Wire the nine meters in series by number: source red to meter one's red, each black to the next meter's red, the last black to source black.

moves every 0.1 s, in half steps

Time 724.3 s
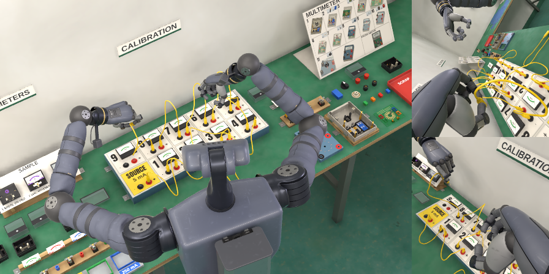C551 R478888600479595475424501565014t517527606i518567608m506543574r490540566l479539560e563896573 L405907596521590539408531478001t518466607i518444609m507455561r489457555l478458550e359890500

R602476477509514491500 L489508507479470489500
R598478477509512491500 L489508507479470489500
R579482482509510491500 L489508507477470489500
R558486488505508493500 L489508507477470491500
R533492492503504496500 L487510508477470491500
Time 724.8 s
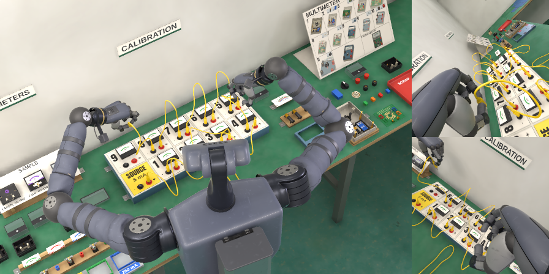C551 R500884595484598485431500572014t517527606i518567608m506543574r490540566l479539560e581891565 L403909597521594527420532450001t518466607i518444609m507455561r489457555l478458550e358888499

R514498498 L487510508477470489500
L487512508477470489500
L487514506479470491500
L489528505479470491500
L491546505477470489500e498498498
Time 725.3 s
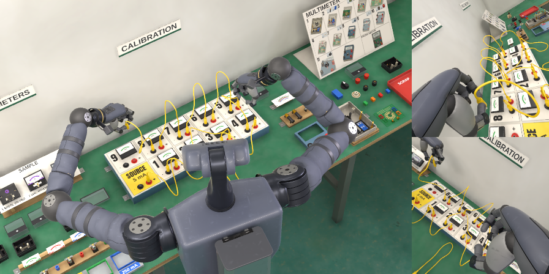C551 R503883595484598486432500573014t517527606i518567608m506543574r490540566l479539560e583891564 L400913599525596512442524422001t518466607i518444609m507455561r489457555l478458550e358887499

L493566505477470489500e500506498
L493578505477470489500
L494588503477472489500
L494588503479472491500
L496582501483476494500
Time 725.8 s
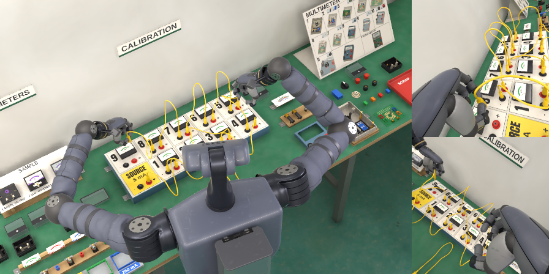C551 R503883595484598486432500573014t517527606i518567608m506543574r490540566l479539560e583891564 L398934599533594499468511406001t518466607i518444609m507455561r489457555l478458550e359892500

L498574502489482494500
L500556500494490497500
L500536500
L500516500
L500506500500500500500
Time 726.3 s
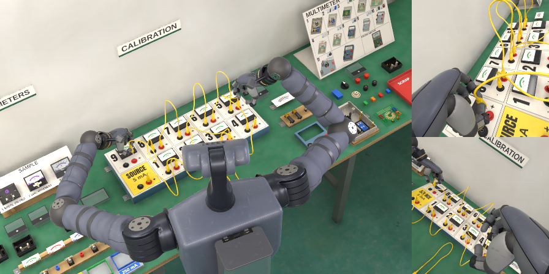C551 R503883595484598486432500573014t517527606i518567608m506543574r490540566l479539560e583891564 L398947600536593497476506403001t518466607i518444609m507455561r489457555l478458550e361897500

L500500500
hold
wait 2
L500510500501500506500
L500520500502500512500
L502528500502500516500
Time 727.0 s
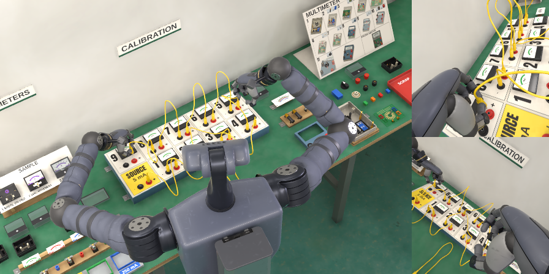C551 R503883595484598486432500573014t517527606i518567608m506543574r490540566l479539560e583891564 L398949600533594497476506403001t518466607i518444609m507455561r489457555l478458550e361897500

L502530500502500514500e501494506
L502524500501500508500e501496504
L500516500t500488494i503513491m500500501r500500501
hold
hold
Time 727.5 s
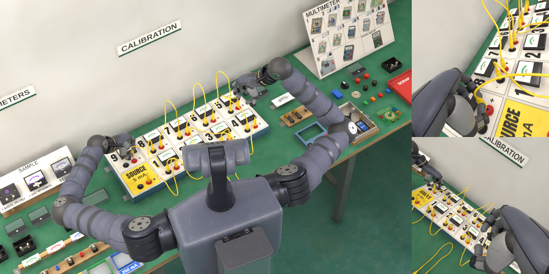C551 R503883595484598486432500573014t517527606i518567608m506543574r490540566l479539560e583891564 L398955600525597498476504403001t518466607i518444609m507455562r490457556l478458550e362897501

hold
hold
L500502500
L500506498
L500508498
L500508498
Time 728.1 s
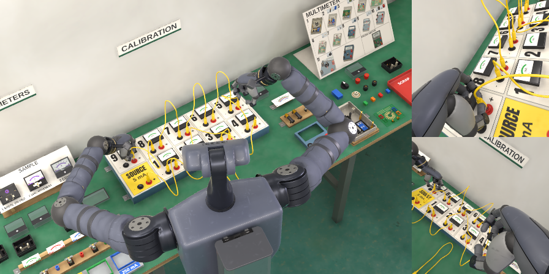C551 R503883595484598486432500573014t517527606i518567608m506543574r490540566l479539560e583891564 L398956600526597498476504403001t518466607i518444609m507455562r490457556l478458551e362898501

L500508500
L500508500
L500506500
L500506500
L500508500
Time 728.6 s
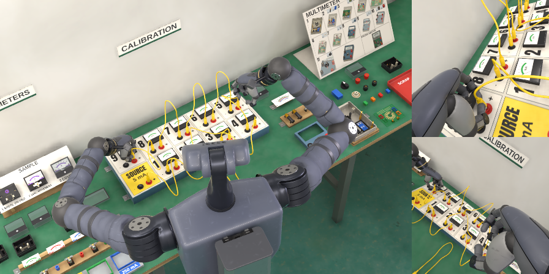C551 R503883595484598486432500573014t517527606i518567608m506543574r490540566l479539560e583891564 L398958600525597498476505403001t518466607i518444608m507455562r490457556l478458551e362898501

L500508500t501487493i503514490
L500508500t502484491i504516488
L500508498t502482490i504518487
L500508498t502480488i505520485
L500508498t502478486i505521483
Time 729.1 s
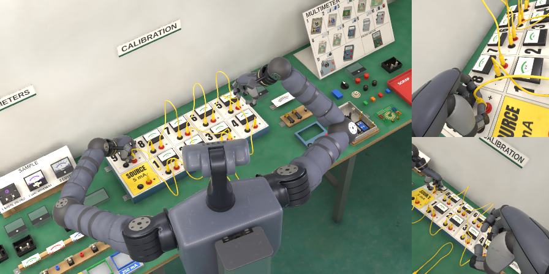C551 R503883595484598486432500573014t517527606i518567608m506543574r490540566l479539560e583891564 L398959600525597498476505403001t518466607i518444608m507455562r490457556l478458551e362899501

L500510500
hold
L500510498
hold
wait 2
L500500500t502480488i505520484
